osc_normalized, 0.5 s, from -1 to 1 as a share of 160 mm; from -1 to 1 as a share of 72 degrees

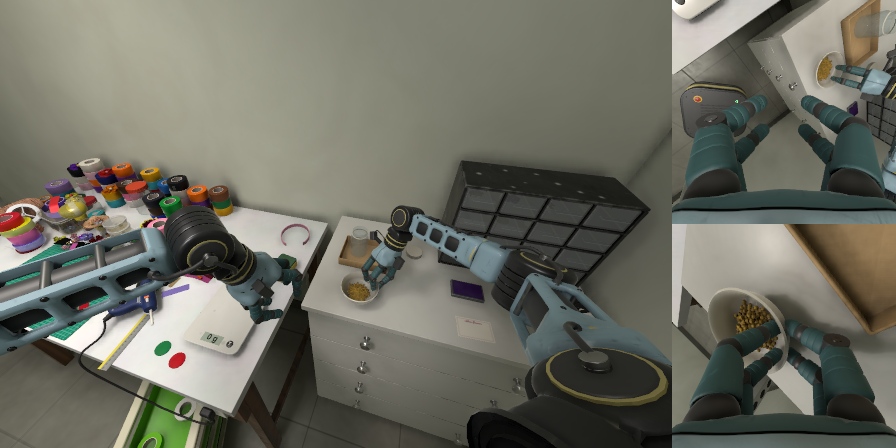R 507 -374 33, 0 40 -92, 0 -92 -40, 0, tips 18 -9 130, 19 6 130, -19 6 131, -19 -9 131. L 443 -95 226, 10 -39 -91, 23 -88 41, 34, tips 18 25 131, 19 -25 131, -19 -25 131, -19 25 131. Camera 130 -43 642, 69 -37 -62, -48 -88 0

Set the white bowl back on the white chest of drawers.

[0.000, 0.002, 0.005, 0.000, 0.000, 0.000, 1.00, -0.002, -0.120, 0.061, 0.000, 0.170, 0.107, 0.000, 0.184, 0.121, 0.000, -0.191, 0.120, 0.000, 0.000, 0.000, 0.000, 0.000, 0.000, 0.38, 0.000, 0.000, 0.000, 0.000, 0.000, 0.000, 0.000, 0.000, 0.000, 0.000, 0.000, 0.000]
